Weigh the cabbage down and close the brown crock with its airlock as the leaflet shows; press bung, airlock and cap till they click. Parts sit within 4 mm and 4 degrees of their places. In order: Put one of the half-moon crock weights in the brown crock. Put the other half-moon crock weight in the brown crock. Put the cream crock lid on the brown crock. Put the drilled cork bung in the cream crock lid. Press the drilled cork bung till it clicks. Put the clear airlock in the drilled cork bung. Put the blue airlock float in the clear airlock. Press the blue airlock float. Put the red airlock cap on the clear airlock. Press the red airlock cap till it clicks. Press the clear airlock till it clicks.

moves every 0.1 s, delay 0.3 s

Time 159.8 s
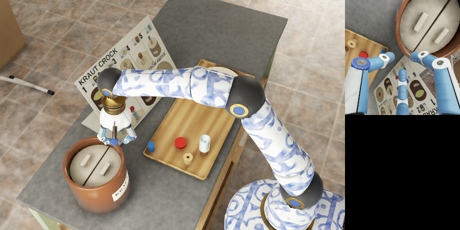C553 R459741415492600505412491546035t500474647i522512647m478513647e541665388

R539510546505512507500t500498500i502501500m498501500
R539512547505513506500t500495500i504503500m495502500
R539513547504512504500t500498500i502501500m498501500
R539514547502512502500t500495500i505503500m495503500
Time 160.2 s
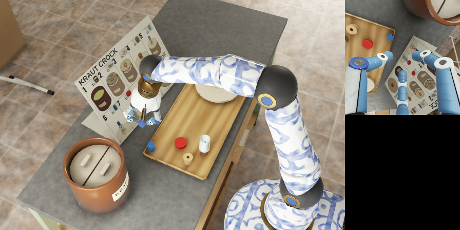C553 R479744438479597515424474559043t500470647i526515647m475515647e558657387

R538515546501513500500t500498500i502501500m498501500
R538516546501513499500t500494500i505503500m495503500
R538518546500513498500t500498500i502501500m498501500
R538519546499512497500t500495500i504503500m496502500
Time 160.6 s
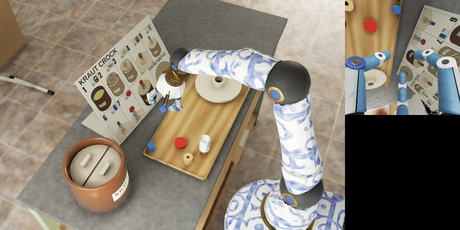C553 R496750457478595523437468571052t500466647i530517647m471517647e561657391

R537519545498512497500
R537520546498512497500
R537521546498511497500m499501500
R537523545498511498500
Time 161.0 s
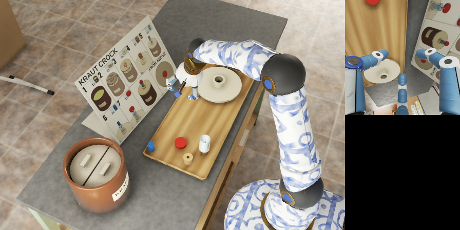C553 R512758477485596525450471582060t500461647i533519647m467519647e560661401

R536524544498510499500
R535526543498509500500
R534528541499508500500
R530528536500507500500
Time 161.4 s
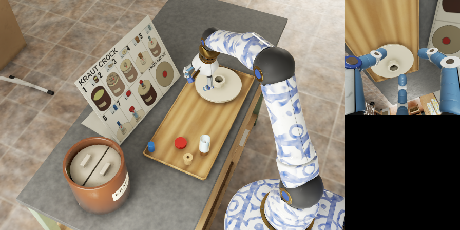C553 R529767496492597523464476590064t500460647i534520647m466520647e560671416

R524526529500505501500
R515520518501503501500
R508514510
R503507504
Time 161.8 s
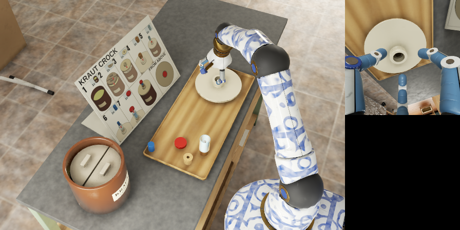C553 R543779512495598521474479594064t500460647i534520647m466520647e563683429

hold
hold
hold
hold
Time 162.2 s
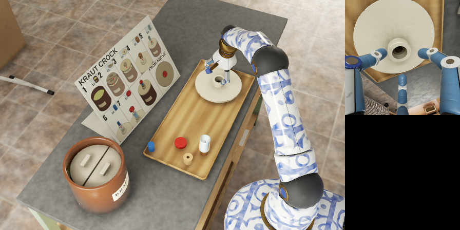C553 R546784516495598521476478595064t500460647i534520647m466520647e564685432

hold
R499500499
hold
hold
hold
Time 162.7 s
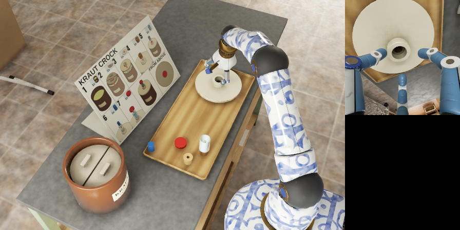C553 R546784516495597522476478594064t500460647i534520647m466520647e564685432

R500505500
R500510500
R500514499
R501516499t500503500i497498500m503498500
